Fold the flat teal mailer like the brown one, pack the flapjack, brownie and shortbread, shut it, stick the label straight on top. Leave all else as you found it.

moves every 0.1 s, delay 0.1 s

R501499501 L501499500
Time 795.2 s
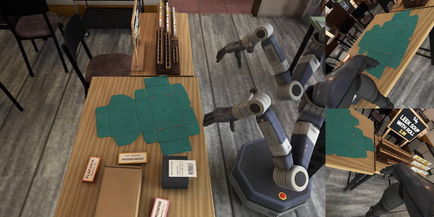C550 R585715507500600500409500541096t515488623i521606624m504606625r487607622l472604602e647714454 L562725412500600500591500459096t515512623i521394624m504394625r487393622l472396602e619722351

R501498501 L501497500
R502493500e500493500 L502492501e500493500
R502486500e501486500 L502485501e501486500
R502479500e500480500 L502479500e500480500
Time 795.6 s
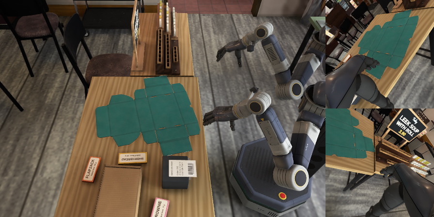C550 R585712507500600500409500541096t515488623i521606624m504606625r487607622l472604602e647711454 L562721412500600500591500459096t515512623i521394624m504394625r487393622l472396602e619718351

R502475501e498477501 L501475500e498478500
R501475501e498477501 L501475501e498478500
R501477501e499478500 L501477501e499478500
R501479500e500480500 L501479501e499480500
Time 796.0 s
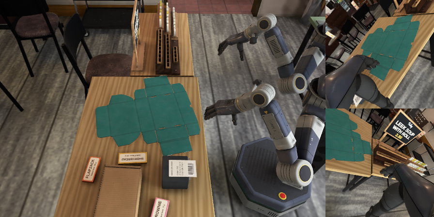C550 R585701507500600500409500541096t515488623i521606624m504606625r487607622l472604602e647700455 L562711412500600500591500459096t515512623i521394624m504394625r487393622l472396602e618708351

R501481500e500482500 L501481501e500482500
R501481500e500482500 L502481500e500482500
R502482501e500483500 L502482500e501483500
R502481501e500482500 L501481501e500482501
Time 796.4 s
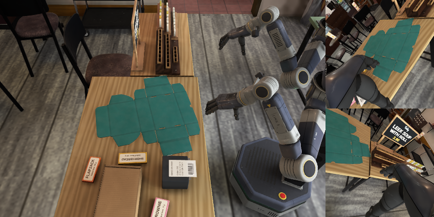C550 R585693507500600500409500541096t515488623i521606624m504606625r487607622l472604602e647692455 L562702412500600500591500459096t515512623i521394624m504394625r487393622l472396602e618700351

R501481501e500481500 L501480501e500481501
R501480500e500480500 L502479501e500480500
R502480500e500481500 L502480500e500481500
R502484500e501484500 L501484500e502484500
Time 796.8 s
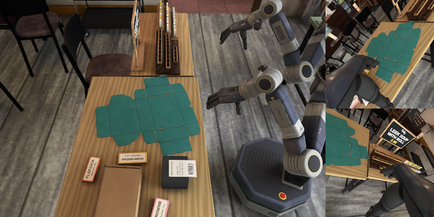C550 R585685507500600500409500541096t515488623i521606624m504606625r487607622l472604602e647686455 L562695413500600500591500459096t515512623i521394624m504394625r487393622l472396602e618694351

R502490501e502489500 L501490500e503490501
R501497501
hold
hold
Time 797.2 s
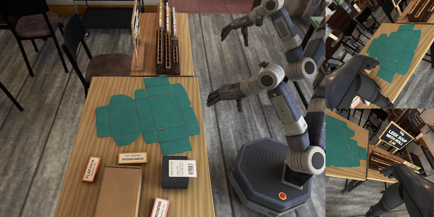C550 R585682507500600500409500541096t515488623i521606624m504606625r487607622l472604602e647681455 L562692412500600500591500459096t515512623i521394624m504394625r487393622l472396602e619689351

hold
hold
R502498501
R501497501500500501500 L502499501
R498494501501499503500
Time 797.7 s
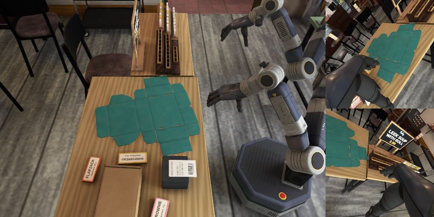C550 R585682507500600500409500541096t515488623i521606624m504606625r487607622l472604602e647681455 L562691412500600500591500459096t515512623i521394624m504394625r487393622l472396602e619689351

R494489502502498505500e495502506
R491484503503498506500e492504509
R489480503504497508500e491504511
R487476502505496510500e491505512
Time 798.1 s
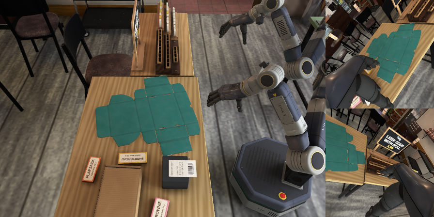C550 R581677508492600504408491539096t515488623i521606624m504606625r487607622l472604602e644682458 L562692412500600500591500459096t515512623i521394624m504394625r487393622l472396602e619689351

R486472501506495511500e489505515
R485470500507493512500e488506517
R485468498508492512500e487507520
R485466495509492512500e487506521
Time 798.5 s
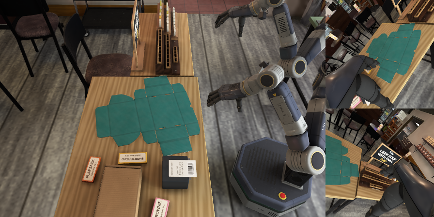C550 R574664508475596512408472528096t515488623i521606624m504606625r487607622l472604602e639685465 L562692412500600500591500459096t515512623i521394624m504394625r487393622l472396602e619689351

R485466492511491513500e487508525
R485468488512489512500e487509528
R485472485513487510500e487509531
R486477482515486509500e488509533
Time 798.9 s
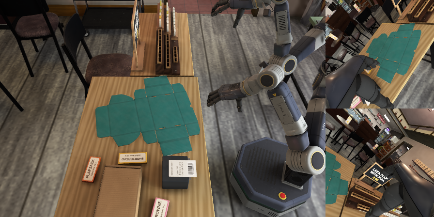C550 R565649504456587523412453508096t515488623i521606624m504606625r487607622l472604602e633688477 L562691412500600500591500459096t515512623i521394624m504394625r487393622l472396602e619689351

R487484478515486508500e490510535
R487493476515486505500e491510538
R488503476516485502500e493509540
R488514476516484500500e496509542
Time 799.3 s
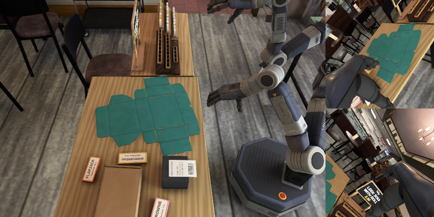C550 R558644494443575532418447477096t515488623i521606624m504606625r487607622l472604602e629692494 L562692412500600500591500459096t515512623i521394624m504394625r487393622l472396602e619689351

R489525478514484497500e499508544
R490537481513484493500e501507545
R493549486512485490500e504507545
R496558491511486487500e508507544
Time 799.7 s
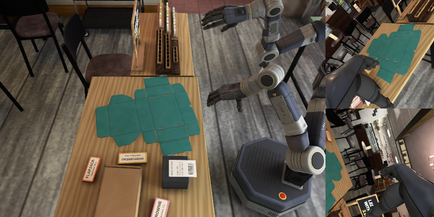C550 R553657484440572535424462447096t515488623i521606624m504606625r487607622l472604602e629695513 L562692412500600500591500459096t515512623i521394624m504394625r487393622l472396602e619689351

R500567496509487484500e511506543
R506572503506488482500e514506543
R512574512503491481500e517506542
R516572521500494480500e520504542
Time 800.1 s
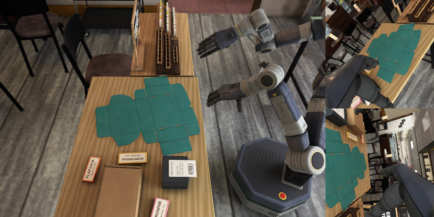C550 R554688484453581535429489430096t515488623i521606624m504606625r487607622l472604602e635698532 L562692412500600500591500459096t515512623i521394624m504394625r487393622l472396602e619689351

R519566528497497481500e522502542
R521555533494500484500e525501540
R520542535492503487500e526500535
R519531535491505490500e526499531
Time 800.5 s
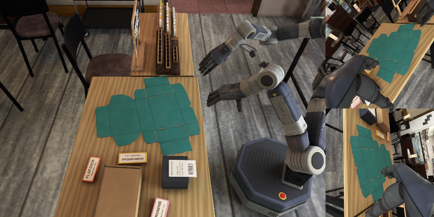C550 R563716496475592529430504428096t515488623i521606624m504606625r487607622l472604602e646699550 L562691413500600500591500459096t515512623i521394624m504394625r487393622l472396602e619689351

R518524533491506492500e526499528
R517519531491506494500e526499524
R517515529491507495500e526499521
R517513526491507495500e525499518
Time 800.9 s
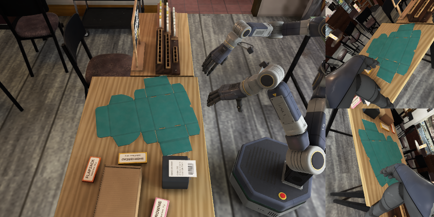C550 R569726509487597519425503433096t515488623i521606624m504606625r487607622l472604602e655698559 L562691412500600500591500459096t515512623i521394624m504394625r487393622l472396602e619689351

R515512523492507496500e522498515
R514510520493507496500e520498513
R513508517493506497500e518499510
R511507514494505498500e516499508
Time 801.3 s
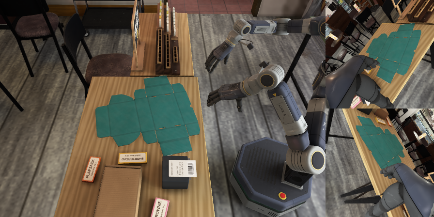C550 R576731519495600508419500442096t515488623i521606624m504606625r487607622l472604602e666698566 L562692413500600500591500459096t515512623i521394624m504394625r487393622l472396602e619689351

R510505511496504498500e512499506
R508503508497503498500e508500504
R505502505497502499500e505500502
R503501502e503499501
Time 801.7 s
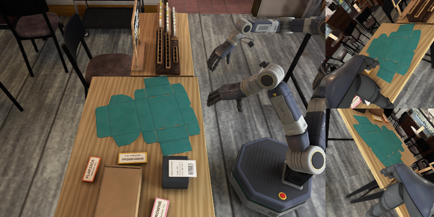C550 R580734524498600500415499448096t515488623i521606624m504606625r487607622l472604602e673698569 L562691413500600500591500459096t515512623i521394624m504394625r487393622l472396602e619689351

R502500501
hold
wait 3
R502499500
hold
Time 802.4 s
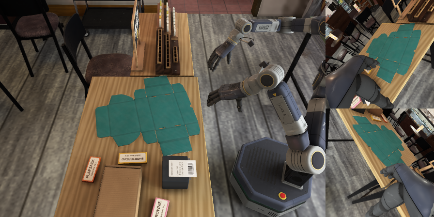C550 R581734524498600499415498448096t515488623i521606624m504606625r487607622l472604602e673698569 L562691413500600500591500459096t515512623i521394624m504394625r487393622l472396602e619689351

hold
L498503509t500499500i500501500m500502500r500502500l500501501
L494509520t500490501i500510501m500510500r500510500l500507504
R501499501 L490515533500501501500t500488501i500513501m500512500r500512500l500508504
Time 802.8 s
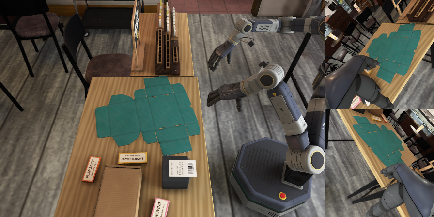C550 R581734524498600499415498448096t515488623i521606624m504606625r487607622l472604602e673698569 L561693415500600500591500459096t515511623i521396625m504395625r488395622l472397603e617689353

L486519541t500485501i500513501m500512500r500512500l501508504
L485520544501501501500t500487500i500512500m500512500r500512500l501508503
L486520545501501502500t500488500i500511500m500512500r500512500l500508503e475503523
L489521544t500489500i500510500m500512500r500512500l500509502e477503523
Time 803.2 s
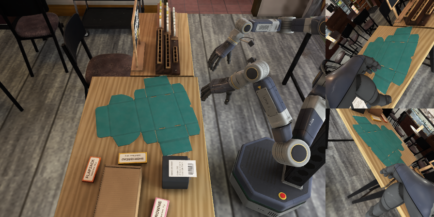C550 R581734524499600499415498448096t515488623i521606624m504606625r487607622l472604602e673698569 L554701433499600501590501457065t515493624i521414626m504412625r488412622l473408608e606691362

L493521542501501502500t500495500i500501500m500501500r500506500l500508501e481505524
L505523540t501481497i500508499m500504499r500504500l500508500
L518524536501501501500t500501500i500501500m500501500r500502500l500504500
L527525533501501502500t501487498i500511499m500508499l500502500
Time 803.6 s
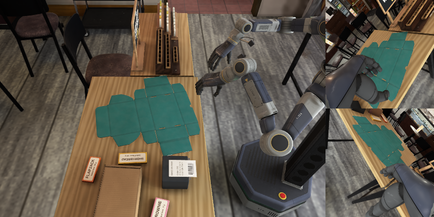C550 R581734524498600499415498448096t515488623i521606624m504606625r487607622l472604602e673698569 L553712451498600501590503456042t516478623i521422625m504419625r488421622l473419610e600696372

L531526532501501502500t499506501i500499500m500503500e499516518
R501500500 L533526532501502501500i500499500e498514519
R501500500 L532525532500502501500e498515522
L533525529500501501500e499516522
